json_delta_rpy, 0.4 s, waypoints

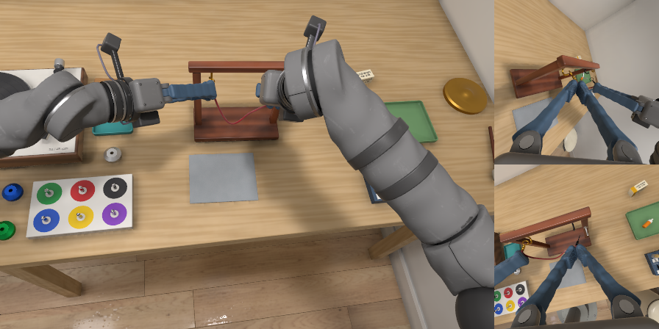R 687 -128 208, 51 15 -85, 19 -98 -7, 0. L 671 -2 208, 64 -66 -39, -21 -64 74, 0. Camera 254 -109 750, 47 1 -88, 20 -97 10

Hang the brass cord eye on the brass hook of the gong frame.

{"right": {"position": {"x": -0.1, "y": -0.1, "z": 0.1}, "grip": 0.02}, "left": {"position": {"x": -0.9, "y": 2.4, "z": -12.1}, "grip": 0.02}}
